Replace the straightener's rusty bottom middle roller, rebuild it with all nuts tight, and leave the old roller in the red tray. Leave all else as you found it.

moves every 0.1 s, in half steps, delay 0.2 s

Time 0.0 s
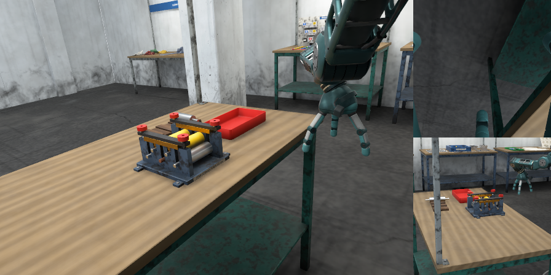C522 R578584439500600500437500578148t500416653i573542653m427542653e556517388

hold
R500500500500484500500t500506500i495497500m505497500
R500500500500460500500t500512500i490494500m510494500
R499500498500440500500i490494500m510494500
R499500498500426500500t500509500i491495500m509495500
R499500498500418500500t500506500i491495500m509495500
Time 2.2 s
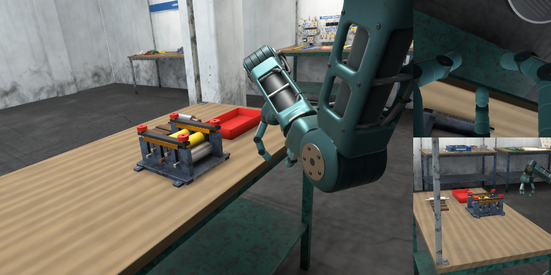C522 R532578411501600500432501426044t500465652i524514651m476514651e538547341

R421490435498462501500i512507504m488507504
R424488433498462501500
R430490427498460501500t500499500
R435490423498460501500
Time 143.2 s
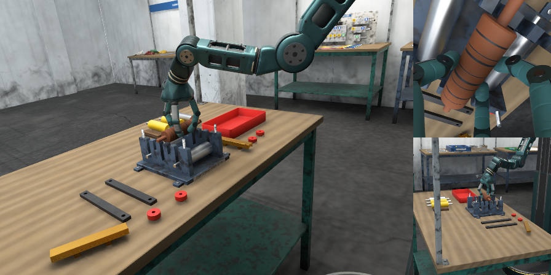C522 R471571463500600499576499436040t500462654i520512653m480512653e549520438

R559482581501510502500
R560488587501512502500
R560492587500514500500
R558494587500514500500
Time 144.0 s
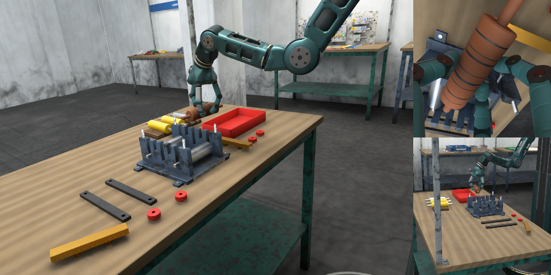C522 R492567496500600499564499423040t500462654i520512653m480512653e559523450

R557524582501514502500
R555526583503514501500
R554524582503514501500
R553522580503514501500
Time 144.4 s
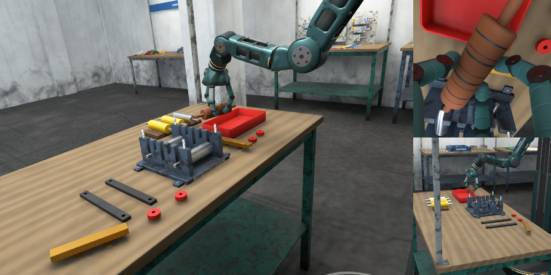C522 R504574513500600499556499417040t500462654i521512653m480512653e564523457

R554522582501512502500
R552522578501510502500
R545518564503508501500
R533508545503506501500
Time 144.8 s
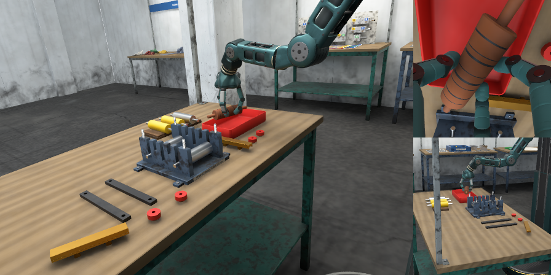C522 R515581530500600498548499412040t500462654i521512653m480512653e566521465

R516498523
hold
hold
hold
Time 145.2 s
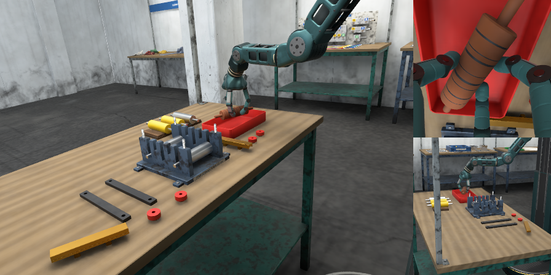C522 R519583537500600498546499411040t500462654i520512653m480512653e567519469

hold
hold
hold
hold
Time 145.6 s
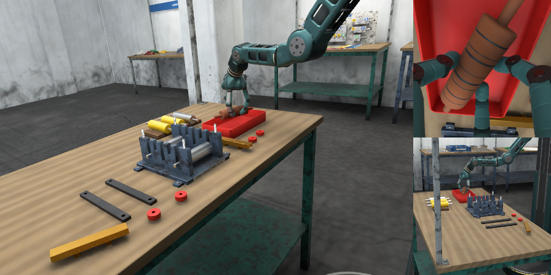C522 R519583537500600499546499411040t500462654i520512653m480512653e567519469

hold
R502490496503502501500
R503492493504502502500
R503504493
R502518496503500501500
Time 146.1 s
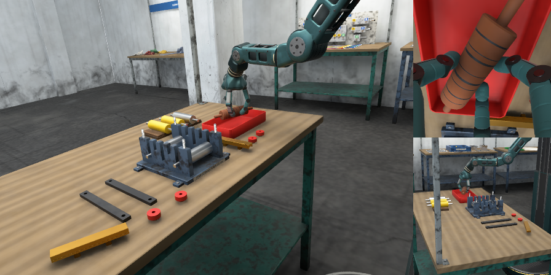C522 R519583537500600499545500411040t500462654i520512653m480512653e567519468

R502528499
R500530500
R500526500
R502518499
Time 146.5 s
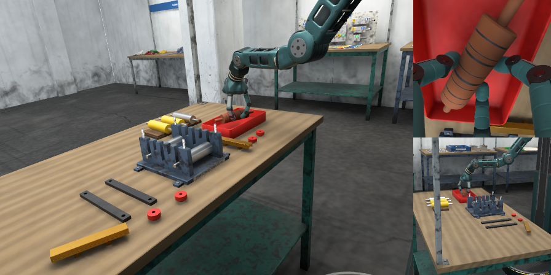C522 R519589536499600500545500411040t500462654i520512653m480512653e567519469

R502504499
hold
hold
hold
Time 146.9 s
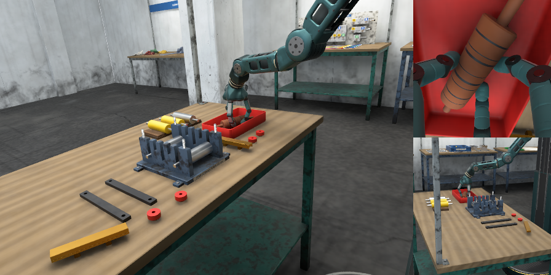C522 R519594536500600500545500411040t500462654i521512653m480512653e566518469

R500500500t500527490i499499499m501499499
R498500501t500509498i499500500m501500500
Rt500499500i500500499m499500500
R498496501t500498500i500500499
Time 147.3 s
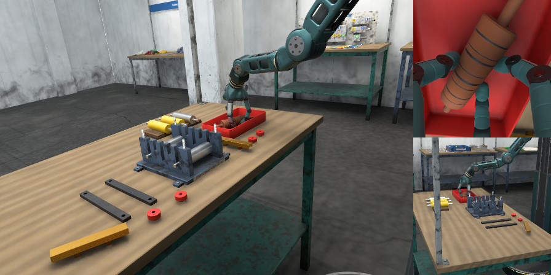C522 R519594536499600500545501411041t500462654i522512654m479512654e566518470

R499496503t500499500i501501500m499501500
R501492502t500499500i502501500m498501500
R503480498t500497499i506504500m493504500
R502460496t500494498i512507499m487507499
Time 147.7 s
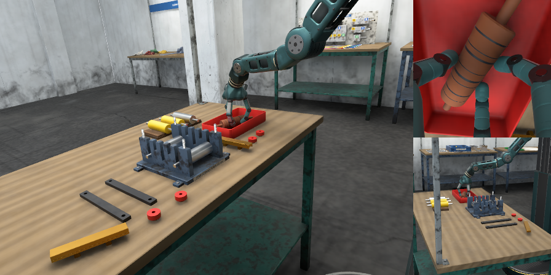C522 R518593537499600501545502411044t500458655i522513653m479512653e565517470

R499442491500506500500t500497498i510506499m489506499
R496434479499514498500t500501499m493504499
R488442457499524498500t500505500
R482456440500534500500t500506500
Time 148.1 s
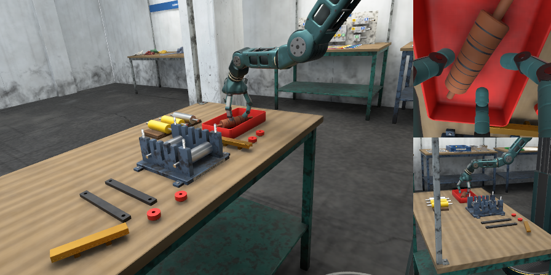C522 R518585536499600501544502410062t500454653i531518653m469518653e567519468

R481468431499538498500t500505500
R482468433497538499500
R481470436497538499500
R482470437499538498500m501500500
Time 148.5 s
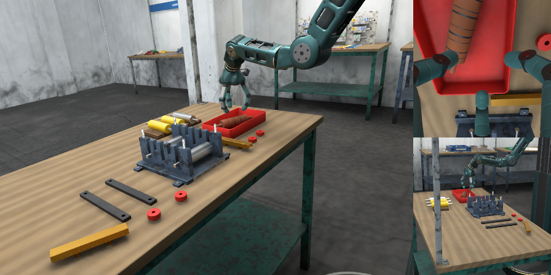C522 R515575526499600501523502403062t500460653i534519652m466519652e566523460

R482470437499538498500
R482470437500538500500
R480468434498538501500
R479468432497536499500
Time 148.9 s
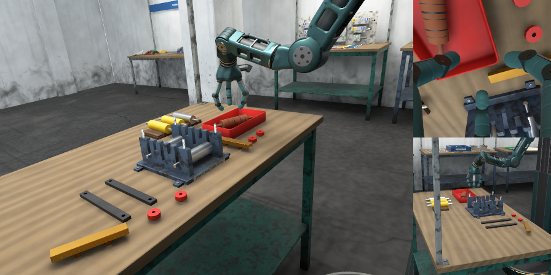C522 R512569512500600501496501400061t500461653i534519652m467519652e563524455

R481470438497530499500
R486476450499522498500
R491486472499512498500
hold
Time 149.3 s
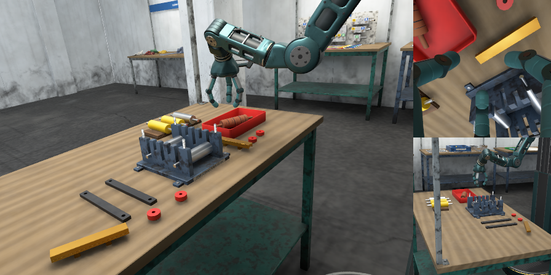C522 R508563499499600501471501404061t500461653i534519652m467519652e559523450

R500500500
hold
hold
hold
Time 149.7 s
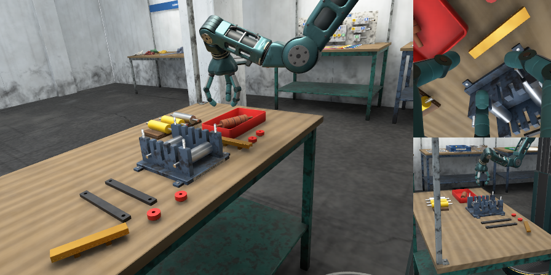C522 R507561495500600501466501406061t500461653i534519652m467519652e557522449

R500502500
hold
hold
hold
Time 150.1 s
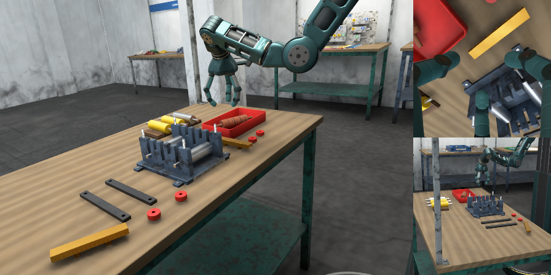C522 R507561495500600500466500406061t500461653i534519652m467519652e557522449

B503500502
R500500500 B510500508
B522500517
B535501528
R489506502 B546502537
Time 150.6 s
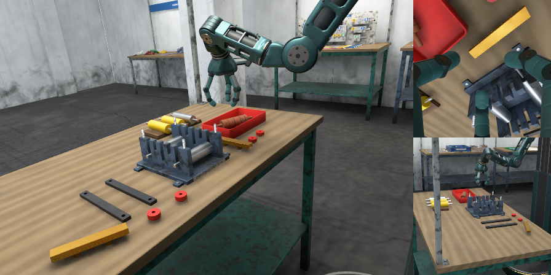C522 R505561495499600501467500406061t500461653i534519652m467519652e553522450

B554502543
B561503546
B565504550
B568504553
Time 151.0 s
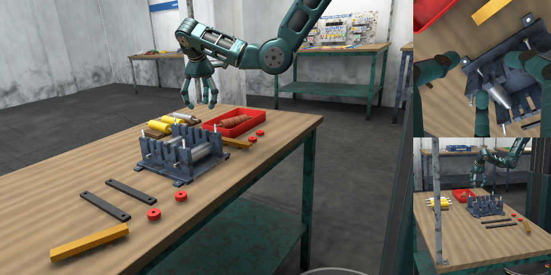C522 R483561493500600500475500403060t500461653i534519652m467519652e537522452

B568504550
R499500498 B567504548
B562503545
B555503539
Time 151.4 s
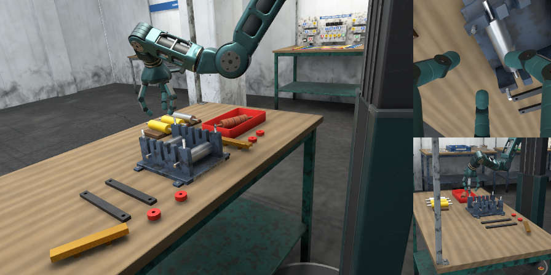C522 R449561485500600500489500401060t500461653i534519652m467519652e508522452

B547502533
B537502525
R507496500 B525501516
R507496503 B513501508
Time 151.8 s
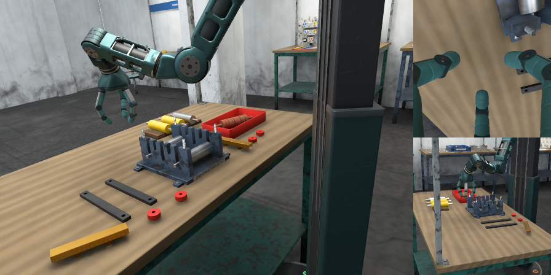C522 R417562473500600500502500400060t500461653i534519652m467519652e480522448

B505501499
B502501489
B502501476
B505501464
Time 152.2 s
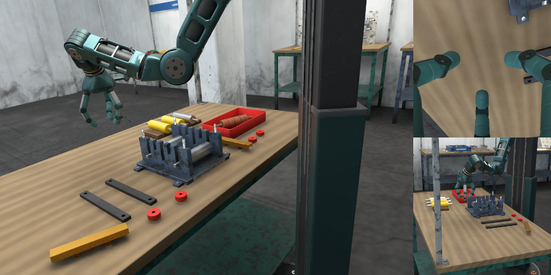C522 R412561471500600500504500400060t500461653i534519652m467519652e476522448

R497502502 B507501453
B509501443
R498502504 B510500434
R502500503 B511500427
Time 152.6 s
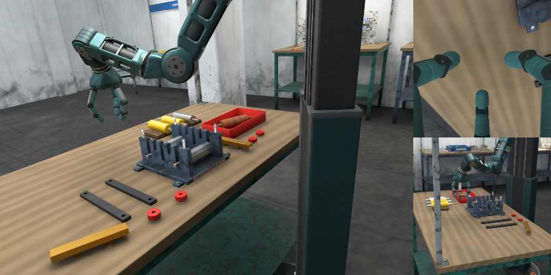C522 R414561483500600500495500400060t500461653i534519652m467519652e475522454

B512500421
B512500417
R500500500500502500500 B513500414
B513500414
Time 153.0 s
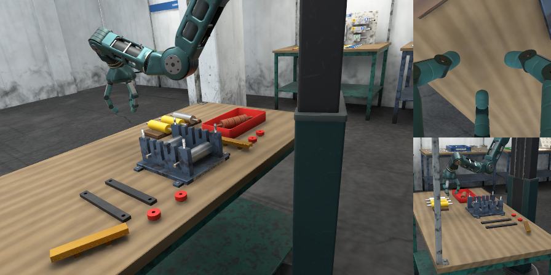C522 R420561509500600500476500403060t500461653i534519652m467519652e475522468

B512500416
B512500419
B511500425
B510500433
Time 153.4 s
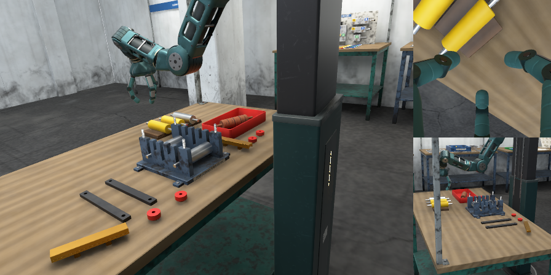C522 R437561540500600500450500413060t500461653i534519652m467519652e479522488

B509500441
B508500452
R499500498 B506500463
B504501476
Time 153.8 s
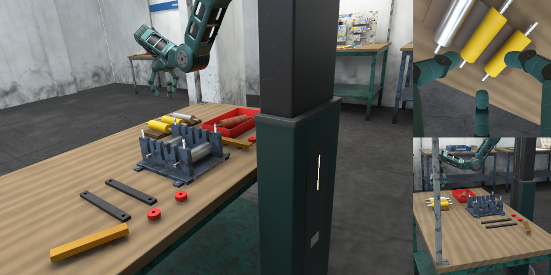C522 R452561558500600500436500424060t500461653i534519652m467519652e484522498

R499500498500498500500 B502501489
R498498497
hold
hold
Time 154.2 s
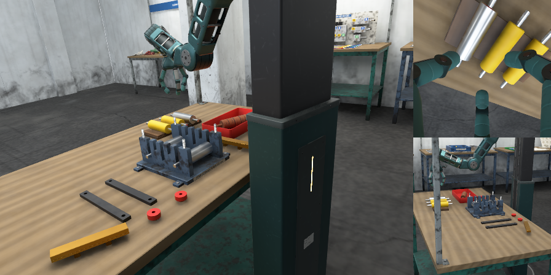C522 R458561563500600500431500427060t500461653i534519652m467519652e486522501

hold
hold
hold
hold
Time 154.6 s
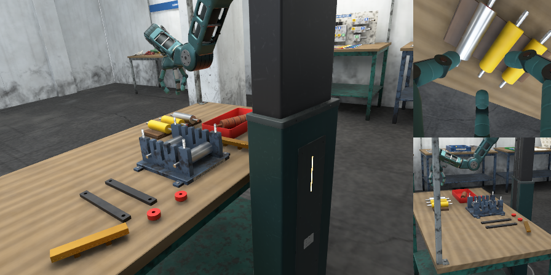C522 R458561563500600500432500427060t500461653i534519652m467519652e486522501

R502522499 B500500500
R504550499
R507578500
R507590503500502500500
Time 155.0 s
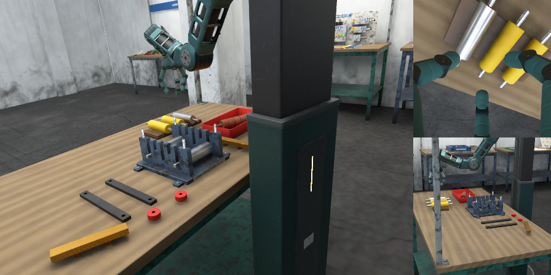C522 R458564563500600500432500427060t500461653i534519652m467519652e487523500

R506584501
R506562501
R503532501
hold
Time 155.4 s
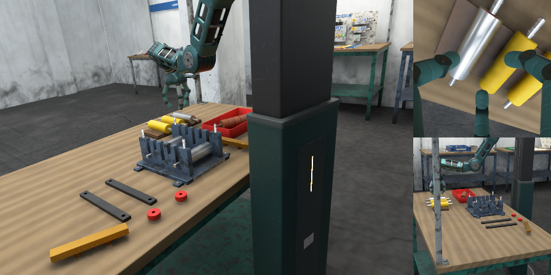C522 R459579563500600500431500428060t500461653i534519652m467519652e488524499

hold
hold
hold
R500500500
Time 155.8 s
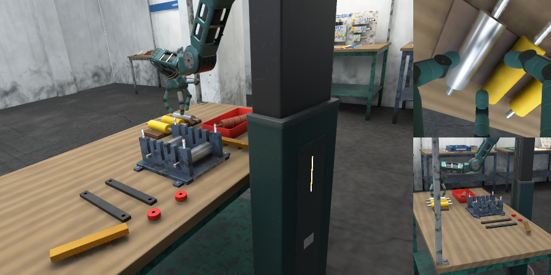C522 R459584563500600500431500428060t500461653i534519652m467519652e488524499

R503500505
R507498514
R509502521
R507514517
R505520511
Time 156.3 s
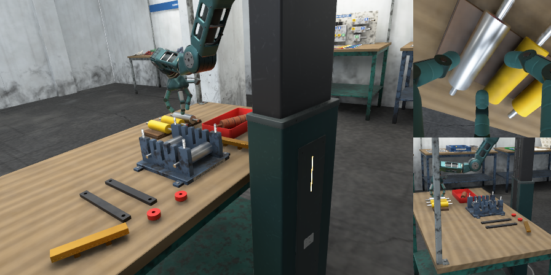C522 R460583565500600500431500428060t500461653i534519652m467519652e489524499

hold
hold
hold
hold
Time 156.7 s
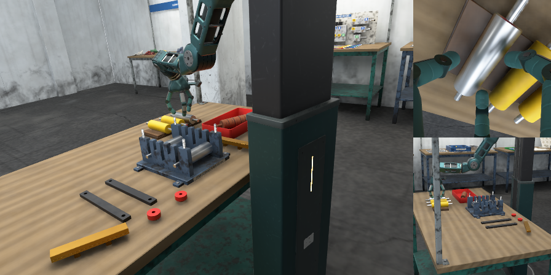C522 R461586567500600500431500428060t500461653i534519652m467519652e488523501

Rt500491500i492495500m509495500
Ri488493500m511494500
hold
hold
hold
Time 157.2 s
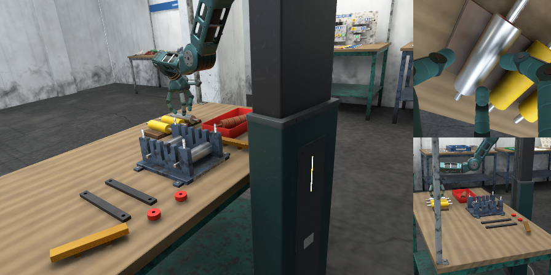C522 R461586567500600500431500428054t500454653i526515653m474515653e488523501

hold
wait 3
R496500486500502500500
R492502477500504500500
R494516480
